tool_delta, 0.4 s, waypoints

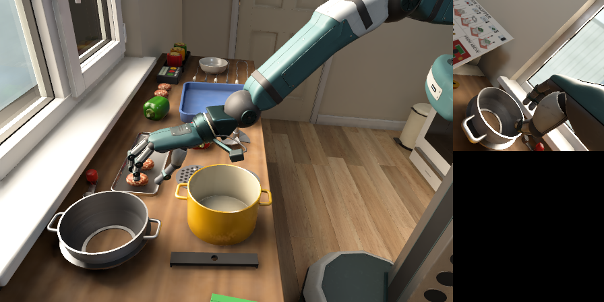R -129 412 505, -45 88 -13, -84 -47 -28, 31, tips 15 24 124, 21 70 126, 4 70 125. Base. Camera 583, 4 56 83, 100 -7 0

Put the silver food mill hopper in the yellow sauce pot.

R502469564500500500499t500500500i500500500m500500500
